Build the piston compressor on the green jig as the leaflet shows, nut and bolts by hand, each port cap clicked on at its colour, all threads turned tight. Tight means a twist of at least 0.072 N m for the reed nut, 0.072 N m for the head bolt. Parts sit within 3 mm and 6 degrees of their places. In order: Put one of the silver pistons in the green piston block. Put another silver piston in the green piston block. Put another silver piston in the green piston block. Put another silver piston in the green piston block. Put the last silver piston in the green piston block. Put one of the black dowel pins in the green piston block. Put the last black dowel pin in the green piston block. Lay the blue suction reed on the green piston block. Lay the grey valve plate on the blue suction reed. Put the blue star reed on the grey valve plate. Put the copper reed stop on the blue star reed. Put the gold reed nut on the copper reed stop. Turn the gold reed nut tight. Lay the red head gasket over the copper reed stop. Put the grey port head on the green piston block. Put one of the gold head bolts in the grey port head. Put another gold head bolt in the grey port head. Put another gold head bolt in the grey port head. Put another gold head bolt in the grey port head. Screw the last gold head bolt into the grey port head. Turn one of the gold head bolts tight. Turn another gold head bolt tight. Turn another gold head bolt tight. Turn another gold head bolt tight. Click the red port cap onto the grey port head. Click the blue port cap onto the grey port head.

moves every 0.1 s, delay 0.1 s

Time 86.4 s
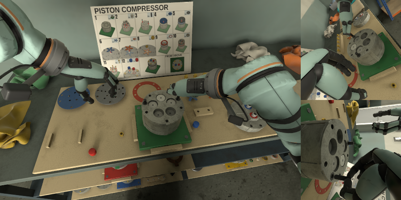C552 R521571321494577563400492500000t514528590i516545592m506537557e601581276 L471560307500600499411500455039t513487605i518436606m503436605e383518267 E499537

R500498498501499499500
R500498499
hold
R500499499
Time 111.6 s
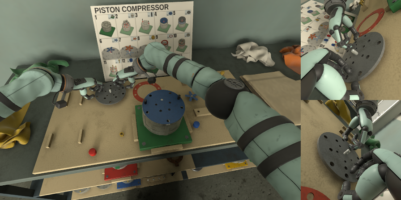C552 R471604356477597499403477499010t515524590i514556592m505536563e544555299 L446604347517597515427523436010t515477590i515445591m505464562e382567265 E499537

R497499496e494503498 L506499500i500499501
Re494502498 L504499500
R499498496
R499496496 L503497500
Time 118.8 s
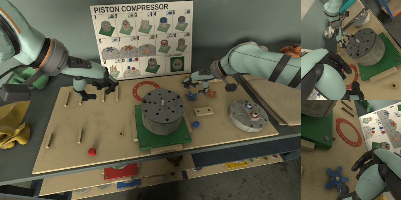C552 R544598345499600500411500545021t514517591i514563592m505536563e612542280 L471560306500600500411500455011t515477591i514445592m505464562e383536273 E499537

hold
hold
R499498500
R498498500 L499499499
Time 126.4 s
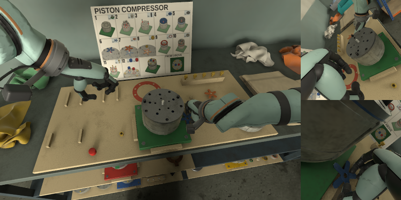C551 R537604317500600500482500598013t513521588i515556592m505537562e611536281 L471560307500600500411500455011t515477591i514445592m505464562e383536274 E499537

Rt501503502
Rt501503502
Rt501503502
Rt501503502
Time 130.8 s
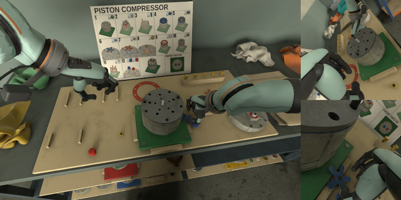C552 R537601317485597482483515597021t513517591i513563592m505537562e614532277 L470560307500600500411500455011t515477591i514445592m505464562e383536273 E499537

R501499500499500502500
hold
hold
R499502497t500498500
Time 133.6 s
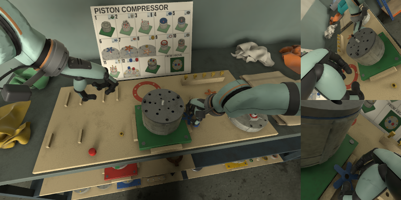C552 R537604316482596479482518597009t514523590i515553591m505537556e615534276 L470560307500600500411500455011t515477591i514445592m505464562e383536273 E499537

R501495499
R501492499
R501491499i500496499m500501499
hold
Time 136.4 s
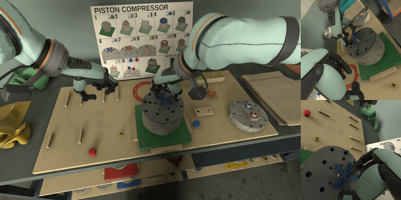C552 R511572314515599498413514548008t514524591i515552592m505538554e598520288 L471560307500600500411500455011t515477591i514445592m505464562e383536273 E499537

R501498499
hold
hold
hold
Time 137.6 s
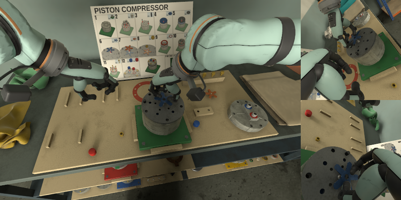C552 R511573314515599498413514548008t514524591i515552592m505538554e597520289 L471560307500600500411500455011t515477591i514445592m505464562e383536273 E499537

R500502499
R500503499
R501505498500500501500
R501504498501500505500
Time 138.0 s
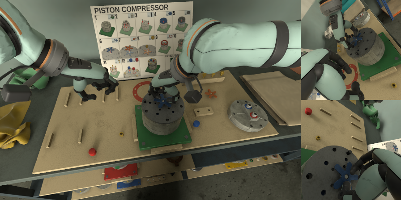C552 R511575314516599498414515548008t514524591i515552592m505538554e596521289 L471560307500600500411500455011t515477591i514445592m505464562e383536273 E499537

R501502499501500508500
R501501499501500510500
R502502499501500510500
R501501499501500506500
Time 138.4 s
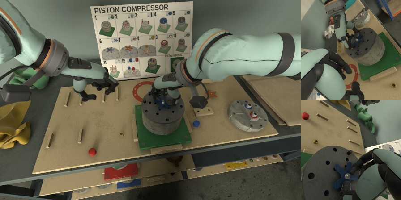C552 R511576314502600500413502548008t515524591i515552592m505538554e602526287 L471560307500600500411500455011t515477591i514445592m505464562e383536273 E499537

Rt501502498i500497499m500500501
hold
hold
hold
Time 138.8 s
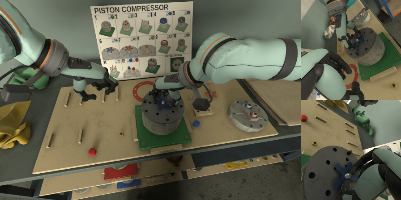C552 R511577315500600500413500549008t515524590i515552592m505538555e603527286 L471560307500600500411500455011t515477591i514445592m505464562e383536273 E499537

R500499499t500501499i500497499
Ri500499500
Rt500499500i500501500
R500499498t500498500i500501500
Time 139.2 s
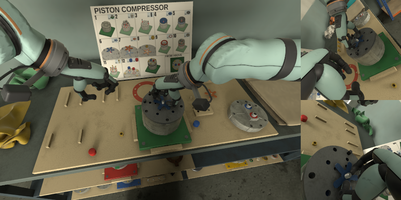C552 R510577315500600500413500549009t516524590i515553592m505538555e602527286 L471560307500600500411500455011t515477591i514445592m505464562e383536273 E499537

Rt500497500i500502499
R501499499t500497501i500503500
Rt499494501i499507500m500500501
Rt498495500m500499504
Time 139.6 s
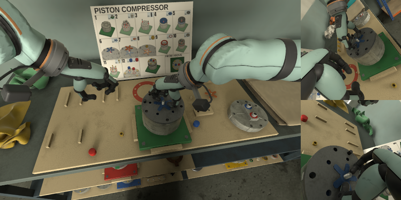C552 R511577314500600500413500549013t515520591i515555592m505538555e603527286 L471560307500600500411500455011t515477591i514445592m505464562e383536273 E499537

Ri499505500m500500505
Rt499501500i499503500m500500505
Ri500503500m500500503
hold
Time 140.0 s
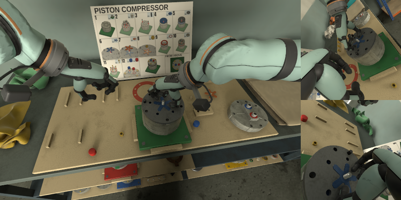C552 R511577315500600500413500549019t514517591i514562592m505537561e603527286 L471560307500600500411500455011t515477591i514445592m505464562e383536273 E499537

R501497499t500499500i500503500m500500501
R505489502m500500501
R512481507i500501500
R526482515500499500500i500499500
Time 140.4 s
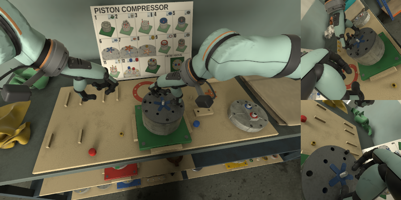C552 R512574316500600500413500549021t514517591i514564592m505537562e603526286 L471560307500600500411500455011t515477591i514445592m505464562e383536273 E499537

R538488522
R544492526
R545494527
R544497528
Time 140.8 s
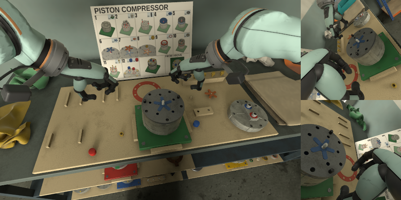C552 R529569326500600500412500548021t514516591i514563592m505537562e611526278 L470560307500600500411500455011t515477591i514445592m505464562e383536273 E499537

R543501527500499500500
R541510525
R539521523e504511498
R533530520
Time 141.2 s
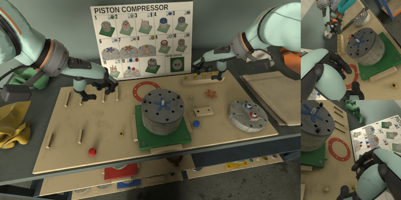C552 R550574339499600499412500547021t514516591i514563592m505537562e617531273 L470560307500600500411500455011t515477591i514445592m505464562e383536273 E499537

R528537517501500499500
R525541515501499499500
R522540513
R517532510
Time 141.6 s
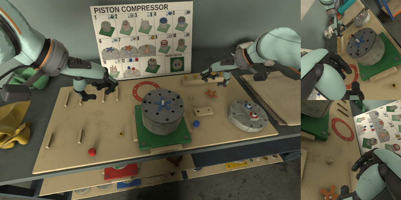C552 R562592346500600499411500546021t514516591i514563592m505537562e617540274 L470560307500600500411500455011t515477591i514445592m505464562e383536273 E499537

R512522507
R506510503
R501502500
hold
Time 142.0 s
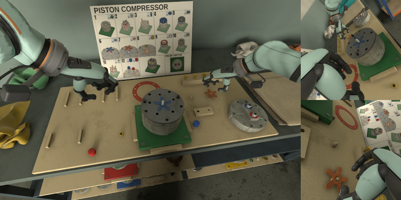C552 R565599349500600500411500546021t514516591i514563592m505537562e617543274 L470560307500600500411500455011t515477591i514445592m505464562e383536273 E499537

hold
hold
hold
hold
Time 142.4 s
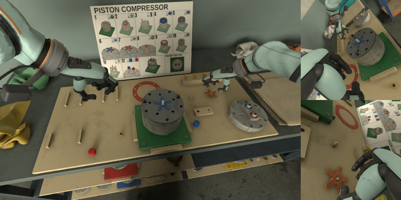C552 R565599349500600500411500546021t514516591i514563592m505537562e617544274 L470560307500600500411500455011t515477591i514445592m505464562e383536273 E499537

R499497499
hold
hold
hold
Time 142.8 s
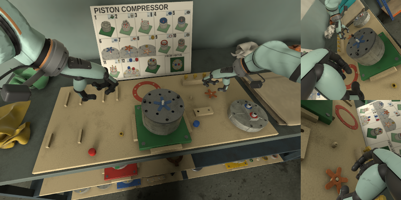C552 R565598349500600500411500546021t514516591i514563592m505537562e617543274 L470560307500600500411500455011t515477591i514445592m505464562e383536273 E499537

R499505498
R498512498
R499513498
R500510499
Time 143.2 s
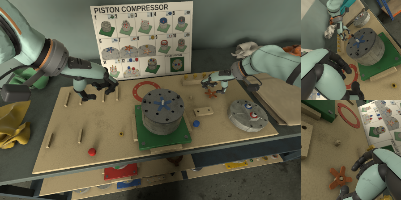C552 R564602348500600500411500546021t514516591i514563592m505537562e617545275 L470560307500600500411500455011t515477591i514445592m505464562e383536273 E499537

R500505499
hold
hold
Rt500503500i500497500
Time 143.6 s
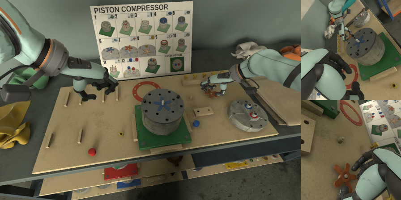C552 R565605348500600500411500546021t514516591i514563592m505537562e616547275 L470560307500600500411500455011t515477591i514445592m505464562e383536273 E499537

Rt500505500i500495500
hold
Ri501495500
Ri501495500
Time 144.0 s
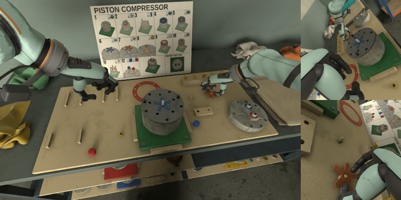C552 R565605348500600500411500546015t514520591i514559592m505537562e616547275 L470560307500600500411500455011t515477591i514445592m505464562e383536273 E499537

Rt501502500i501495500
Rt501502500i501495500
Rt500499499i500499499
Rt500501499i500498499m500500499
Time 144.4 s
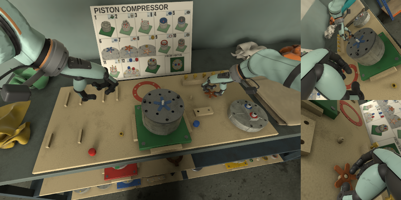C552 R565605348500600500411500546011t514522591i515553592m505537562e617547275 L470560307500600500411500455011t515477591i514445592m505464562e383536273 E499537

Rt500503498m500500497
Rt500504499i500497499
Rt500504499i500497499m500500497
R499499499i500496499m500500497
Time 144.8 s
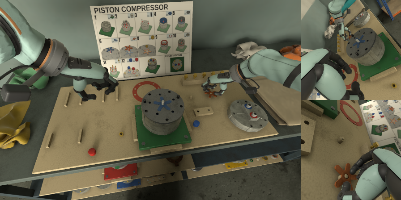C552 R565605348500600500411500546009t514523590i515553591m505537559e616547275 L470560307500600500411500455011t515477591i514445592m505464562e383536273 E499537

hold
Rm500500497
hold
R499498499i501496499
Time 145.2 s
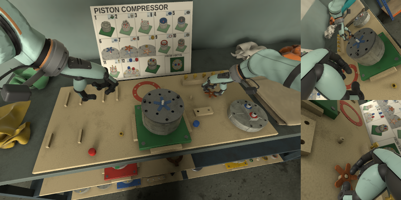C552 R565605348500600500411500546009t514523591i515552591m505537556e616547275 L470560307500600500411500455011t515477591i514445592m505464562e383536273 E499537

R500496498
R500493498m500500501
R499488498
R496480496t500502499m500501500
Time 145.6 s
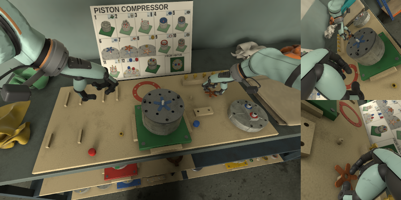C552 R564602348500600500411500546009t514524591i515553592m505537556e617545274 L470560307500600500411500455011t515477591i514445592m505464562e383536273 E499537

R493472494i500497498m500500499e499485502
R487465491e499480501
R482460489t500503498i500496498
R481458487
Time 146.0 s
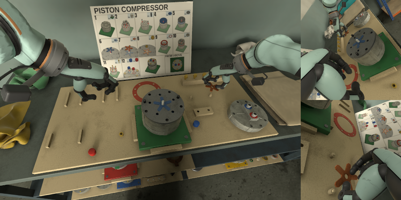C552 R559588345500600500411500546009t514524591i515553591m505537555e618537273 L470560307500600500411500455011t515477591i514445592m505464562e383536273 E499537

R481458487
R479460486
R476463484m500500501
R471470481
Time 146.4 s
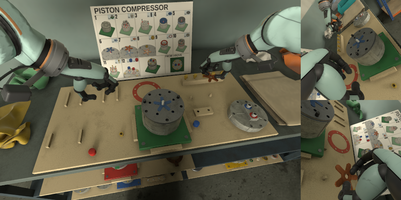C552 R551573340500600500411500546008t514524591i515553591m505537555e617531273 L470560307500600500411500455011t515477591i514445592m505464562e383536273 E499537

R466478478
R463487476m500500501
R462495475
R461502474e486494513
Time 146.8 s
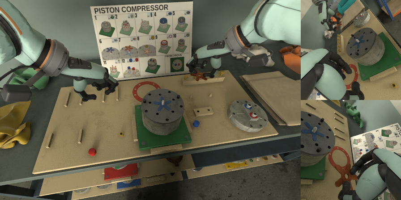C552 R534565329501600500411500546008t514524591i515553591m505537557e613525276 L471560307500600500411500455011t515477591i514445592m505464562e383536273 E499537

R461505474
R462508475
R464510476
R471509480
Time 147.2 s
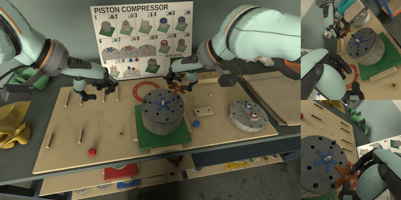C552 R519569320501600500411501546008t514524591i515553591m505537557e608523281 L471560307500600500411500455011t515477591i514445592m505464562e383536273 E499537

R478507485
R488504491t500502499
Rm500500499
hold
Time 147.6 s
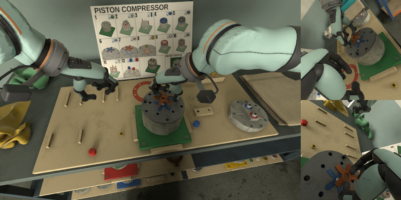C552 R511572314500600500411500546008t514524591i515553591m505537557e603524286 L471560307500600500411500455011t515477591i514445592m505464562e383536273 E499537

hold
hold
hold
hold
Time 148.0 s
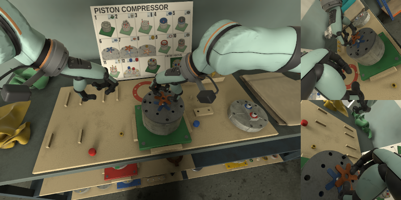C552 R511572315500600500411500546008t514524591i515553591m505537556e603524286 L471560307500600500411500455011t515477591i514445592m505464562e383536273 E499537

R501499499
hold
hold
hold
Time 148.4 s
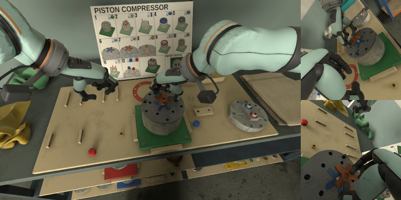C552 R511572315500600500411500546008t514524591i515553591m505537556e603524285 L471560307500600500411500455011t515477591i514445592m505464562e383536273 E499537

R500499498500499498500
R500500498501499497500
R500501498501499498500
R500501498
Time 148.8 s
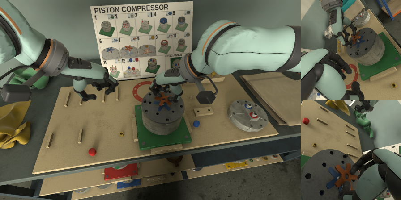C552 R511572314503600501411502545008t514524591i515553591m505537556e602524286 L471560307500600500411500455011t515477591i514445592m505464562e383536273 E499537

R500503499
R500505499
R500507499
R500508498
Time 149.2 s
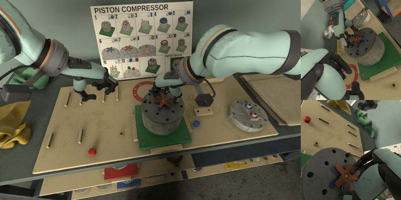C552 R511574314503600501411502545008t514524591i515553591m505537556e602525286 L471560307500600500411500455011t515477591i514445592m505464562e383536273 E499537

R500504498
hold
hold
Rt499501499i500498499 L502510498500497500500t500502500i500498500
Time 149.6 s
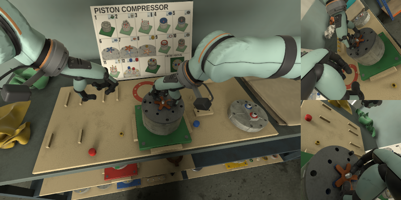C552 R511576314503600501411502545008t514524591i515553591m505537556e602526287 L471560307500600500411500455011t515477591i514445592m505464562e383536273 E499537

Rt499500500i500499500 L504523497500494500500
Rt500499500i500501500 L505533496500492500500
Rt501498500i500502500 L506541495500490500500
Rt501497500i500503499 L506544495501489500500
